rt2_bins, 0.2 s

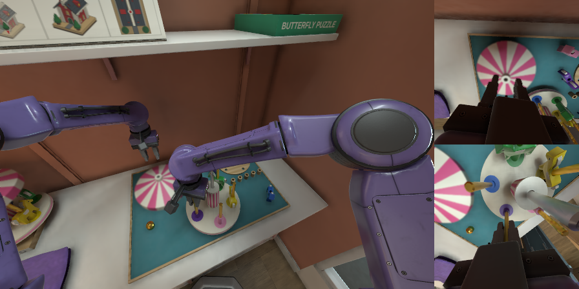R 372 84 944, 0 0 -100, -21 -98 0, 11. L 562 295 963, -1 1 -100, 26 -97 -1, 35. Base. Camera 134 2 1427, 74 2 -67, 2 -100 0

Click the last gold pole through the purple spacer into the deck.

0 128 128 121 128 128 128 238 128 128 128 128 128 128 159 128 128 128
